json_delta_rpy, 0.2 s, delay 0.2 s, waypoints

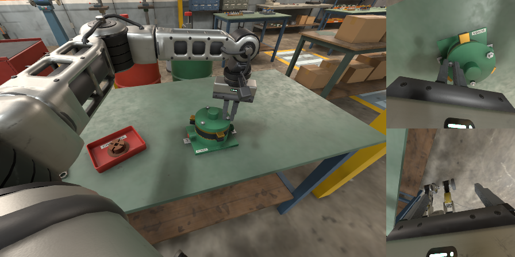R 342 -215 1067, 0 0 -100, 0 -100 0, 110. L 499 173 959, 0 0 -100, -36 93 0, 13. Base. Head 34 43. Camera 109 47 1271, 61 41 -68, 56 -83 0

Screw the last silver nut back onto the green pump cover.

{"right": {"position": {"x": 0.0, "y": -0.2, "z": -0.1}}, "left": {"position": {"x": -1.6, "y": -1.1, "z": 0.0}, "rotation": {"roll": -0.2, "pitch": 0.3, "yaw": -0.1}, "grip": 0.19}, "base": {"forward": 0.0, "left": 0.1, "turn_left": 0.0}, "head": {"pan": -0.5, "tilt": 0.0}}
